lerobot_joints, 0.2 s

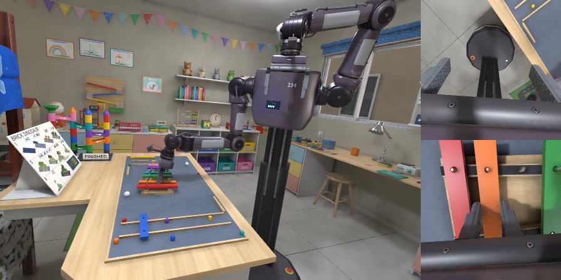R joints -6 -3 39 101 9 -79 4, 361 -499 56, 16 -20 -97, -79 -62 0, 25. L joints 164 13 -124 110 -50 63 -172, 374 27 522, 0 0 -100, 0 -100 0, 110. Torso joints 832. Base. Camera 1144 97 484, -90 -39 -20, -41 91 10
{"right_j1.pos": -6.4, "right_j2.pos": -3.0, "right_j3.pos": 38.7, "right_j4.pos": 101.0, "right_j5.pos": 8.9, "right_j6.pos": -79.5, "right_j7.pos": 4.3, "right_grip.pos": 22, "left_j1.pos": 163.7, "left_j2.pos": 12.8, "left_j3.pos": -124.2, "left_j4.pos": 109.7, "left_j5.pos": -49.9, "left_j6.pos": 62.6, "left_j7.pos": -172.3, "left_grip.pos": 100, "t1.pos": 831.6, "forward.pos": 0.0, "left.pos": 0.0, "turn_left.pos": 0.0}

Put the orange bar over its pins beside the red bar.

{"right_j1.pos": -6.4, "right_j2.pos": -3.0, "right_j3.pos": 38.8, "right_j4.pos": 100.9, "right_j5.pos": 8.9, "right_j6.pos": -79.3, "right_j7.pos": 4.3, "right_grip.pos": 37, "left_j1.pos": 163.8, "left_j2.pos": 12.8, "left_j3.pos": -124.1, "left_j4.pos": 109.7, "left_j5.pos": -49.9, "left_j6.pos": 62.7, "left_j7.pos": -172.3, "left_grip.pos": 100, "t1.pos": 831.5, "forward.pos": 0.2, "left.pos": 0.0, "turn_left.pos": 0.0}
